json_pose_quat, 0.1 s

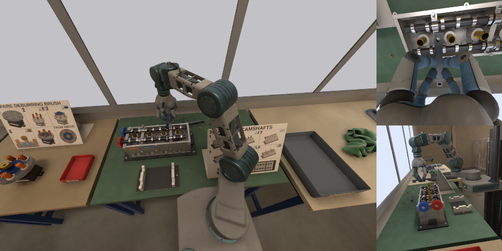R 547 218 228, 0 -1 -100, 77 63 -1, 22, tips 0 -21 154, 19 0 154, 0 20 154, -20 0 155. Base. Head -6 49. Camera 18 155 743, 66 -7 -75, -10 -99 0
{"arm": {"position": [0.547, 0.218, 0.228], "rotation": [0.000, -0.428, -0.904, 0.004], "gripper": 0.022, "thumb": [0.000, -0.021, 0.154], "index": [0.019, 0.000, 0.154], "middle": [0.000, 0.020, 0.154], "ring": [-0.020, 0.000, 0.155]}, "base": [0.000, 0.000, 0.000], "head": [-0.101, 0.850]}

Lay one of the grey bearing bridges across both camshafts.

{"arm": {"position": [0.532, 0.270, 0.233], "rotation": [0.000, -0.416, -0.909, 0.004], "gripper": 0.007, "thumb": [0.000, -0.001, 0.143], "index": [-0.013, 0.000, 0.131], "middle": [-0.002, -0.015, 0.130], "ring": [0.015, 0.000, 0.130]}, "head": [-0.104, 0.850]}
